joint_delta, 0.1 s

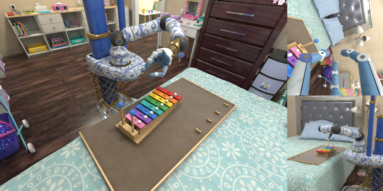R joints -57 73 -88 107 -7 42 141, 502 -216 313, -2 -98 -18, -79 -9 60, 35, tips 0 -26 146, 23 13 146, -22 13 146. Torso joints 417. Base. Camera 822 -617 597, -50 59 -64, 75 66 1

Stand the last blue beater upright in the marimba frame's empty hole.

done
